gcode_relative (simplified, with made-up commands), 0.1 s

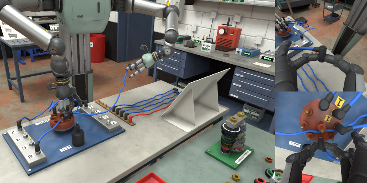R 506 -277 120, 3 8 -100, -62 78 4, 10, tips 0 -15 144, 23 78 145, 0 12 146, -23 79 145. L 394 137 245, -52 -71 -48, -80 60 -1, 9, tips 0 16 129, 23 -78 145, 0 -11 131, -23 -86 142. Base. Camera 1455 -569 672, -74 54 -41, 56 82 6

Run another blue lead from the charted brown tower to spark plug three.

T1 G91 G1 X0.0 Y0.1 Z-0.9 A0.0 B0.0 C0.0 S0.0
T1 M100 (thumb) 0.0 -13.6 7.0
T1 M100 (middle) 0.0 19.9 13.5
T1 M100 (ring) 0.0 -0.9 -0.1
T2 G91 G1 X0.0 Y0.0 Z0.0 A0.0 B0.0 C0.0 S0.0
